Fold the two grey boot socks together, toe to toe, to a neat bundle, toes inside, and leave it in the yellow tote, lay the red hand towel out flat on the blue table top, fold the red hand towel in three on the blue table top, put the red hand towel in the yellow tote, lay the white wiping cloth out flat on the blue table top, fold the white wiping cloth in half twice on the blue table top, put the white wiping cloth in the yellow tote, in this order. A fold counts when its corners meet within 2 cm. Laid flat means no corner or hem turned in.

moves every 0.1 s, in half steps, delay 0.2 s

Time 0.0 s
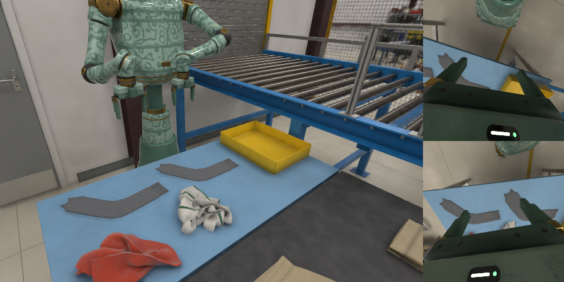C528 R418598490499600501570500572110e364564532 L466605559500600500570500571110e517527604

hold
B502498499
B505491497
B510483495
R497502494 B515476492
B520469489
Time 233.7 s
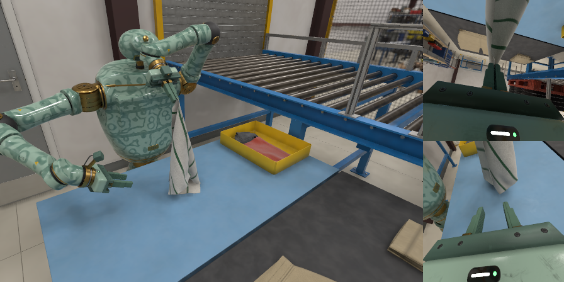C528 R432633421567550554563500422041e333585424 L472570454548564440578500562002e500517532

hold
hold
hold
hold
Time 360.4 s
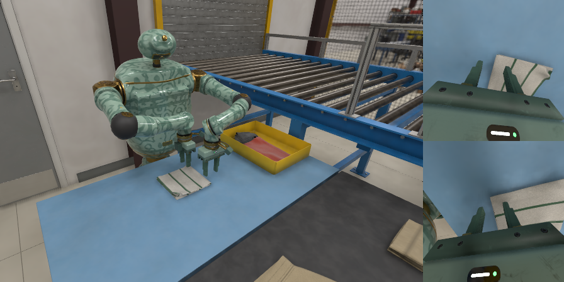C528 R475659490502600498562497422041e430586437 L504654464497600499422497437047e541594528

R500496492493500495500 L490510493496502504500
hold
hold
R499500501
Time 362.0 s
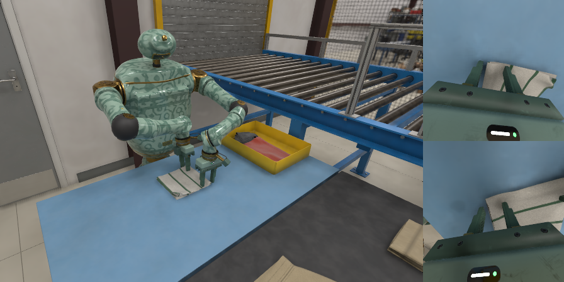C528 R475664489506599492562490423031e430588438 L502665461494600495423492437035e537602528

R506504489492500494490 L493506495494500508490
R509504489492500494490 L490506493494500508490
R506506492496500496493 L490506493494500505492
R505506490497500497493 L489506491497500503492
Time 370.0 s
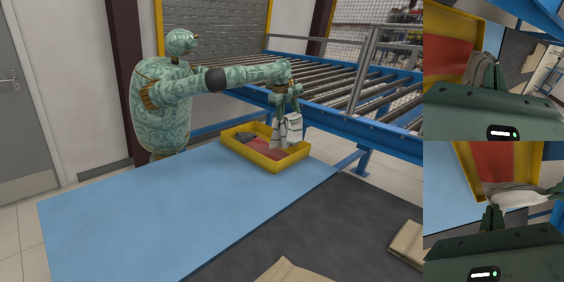C528 R583602502517599505577484562004e507553471 L609603522539585463551447432004e543575596

R503530494 L502530496499500499500
R501548499499500499500 L501548499
R497558508 L497558506
R484560523 L481560520504498502500
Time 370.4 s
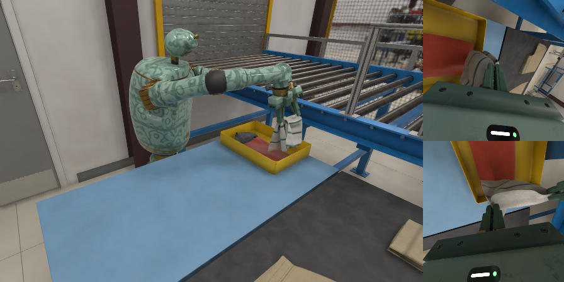C528 R583607501517599504577484562004e508555470 L609608521539584463551447433004e543577596

R470556536 L469556537507498505500
R459548547501498501500 L460552548511500509500
R454546553 L455548555515500513500
R455548555504500502500 L455550555518498516500
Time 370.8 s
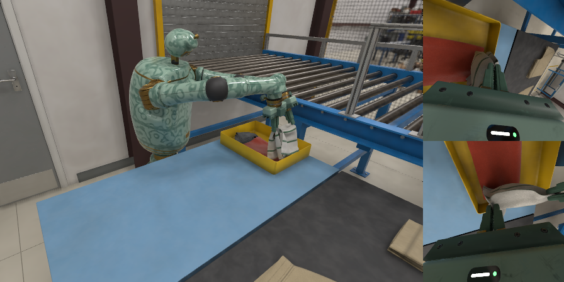C528 R579620507517598504577484562004e508560467 L605621527538586467553450431004e544586603

R456552552504500502500 L457552554519498518500
R458554549503500503500 L457556551519498518500
R460556548503500503500 L460556548519498518500
R461556547504498502500 L463556548519500515500
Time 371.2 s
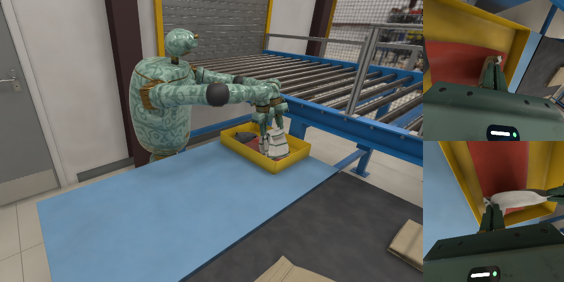C528 R569632519516599506577484562004e509565466 L595632539529593479558465426004e545589613

R463554542504498502500 L463554545519500515500
R463554542503500503500 L463554542518498516500
R464554541503500503500 L466554543516498515500
R467550538 L469550540515500513500
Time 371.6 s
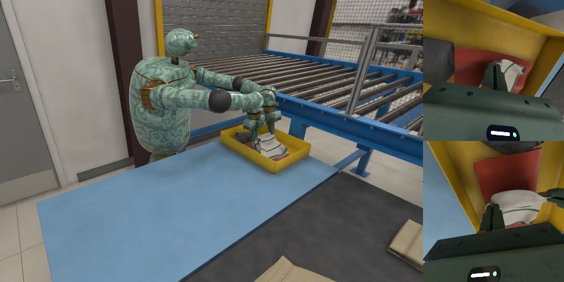C528 R561644529514599508577484562004e511572468 L587645549518598492561483423004e545592618

R472544534 L472544534514500512500
R479532525503498500500 L479534525511500509500
R485520516 L487520515507498505500
R493510507501500501500 L493508507
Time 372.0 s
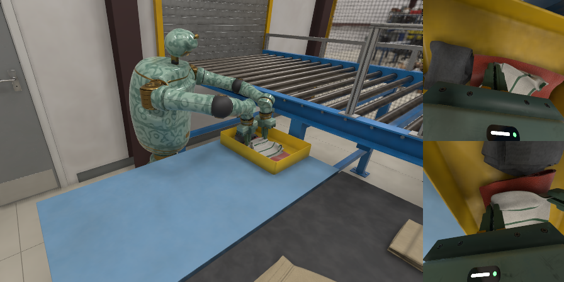C528 R555655537513599509577484562004e513579472 L580656557508600503562497422003e545596620

R497502503 L497502503501500501500
L499500501
hold
L499498501501500499500
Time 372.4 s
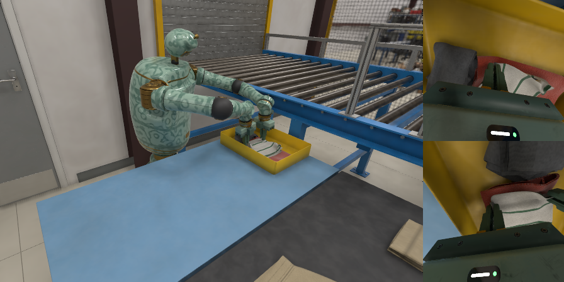C528 R554657539512599510577484562004e513581473 L579658559506600505563500422004e544597621

hold
R500494497 L500496497
R505488493 L505488493499500499500
R509478486499500499500 L510476485
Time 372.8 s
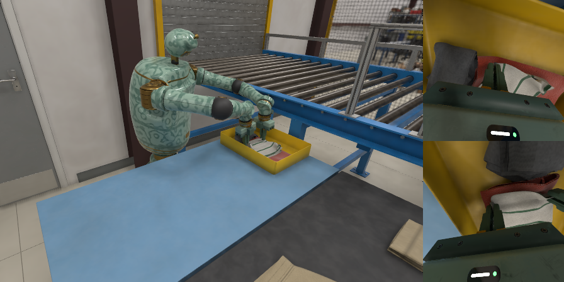C528 R554657539512599510577484562004e513581473 L579658559507600506563500422004e544596621

R516464479 L516464479497500497500
R521452472497500497500 L519452474496500496500
R525440466496500498500 L524440467493502495500
R527432464496500498500 L527430464493500495500
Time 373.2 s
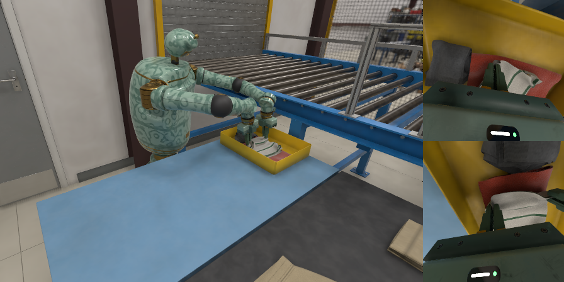C528 R556651535513599509577484562004e512578471 L582652555509600504563498422003e545594618

R528426466496500498500 L527424464493500493500
R527422467494500497500 L525420466493500493500
R524418470496502496500 L521416470493500493500
R521418472496502496500 L519418474492500491500
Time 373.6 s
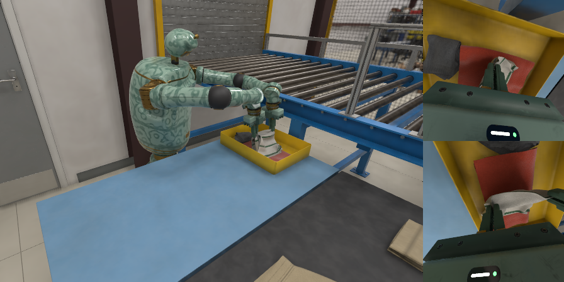C528 R563635527515599507577485562004e510568469 L588636547513599499562491422003e546586611

R518422475494500497500 L518422475490502493500
R515432481494500497500 L516430479492502494500
R513444485 L512442483495500494500
R510456488 L508458488496500496500
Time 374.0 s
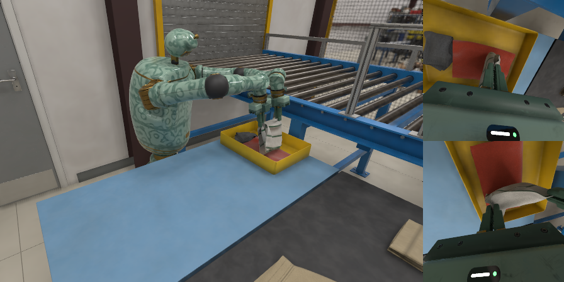C528 R567618521518598503576484562004e508558468 L593619541518598492561483423004e545576606

R505470493499500499500 L505472493497500497500
R503484497 L502482496
R500494497
R499498499 L500498500
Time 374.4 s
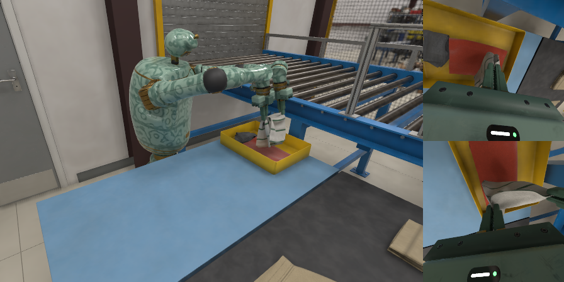C528 R569609519519598502576484562004e506553469 L595610539520597490560480423004e544571603

hold
hold
hold
hold
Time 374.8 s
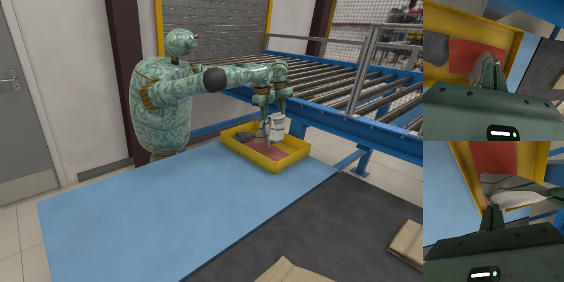C528 R569609519519598502577484562004e506552469 L595610539520597490560480423004e544570603

hold
R499498501 L499498501
hold
L499498501
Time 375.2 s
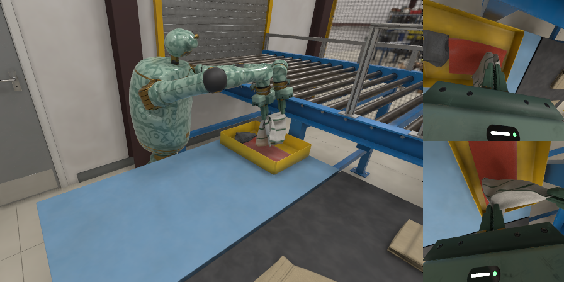C528 R569609519519598502577484562004e506552469 L595610539520597490560480423004e544570603

hold
R499500501
hold
hold
